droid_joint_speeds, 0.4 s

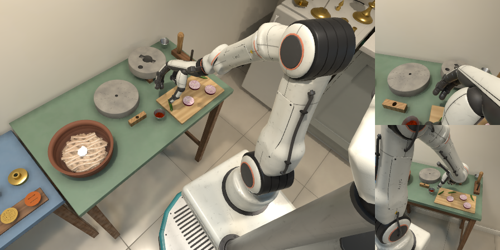R joints 18 10 131 67 40 -86, 555 25 97, -4 46 -89, 100 5 -2, 66, tips 21 23 177, 34 110 178, 9 110 178, -14 57 94, -30 55 85. Torso joints 525. Base. Camera 8 381 886, 39 -37 -84, -55 -83 11

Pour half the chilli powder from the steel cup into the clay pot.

[0.03, -0.02, 0.14, 0.04, 0.19, -0.32, 0.52, 0.000, 0.000, 0.000, 0.000, 0.000, 0.000, 0.000, 0.000, 0.000, 0.000, 0.000, 0.000, 0.000, 0.000, 0.000, 0.000, 0.000, 0.000, 0.000]
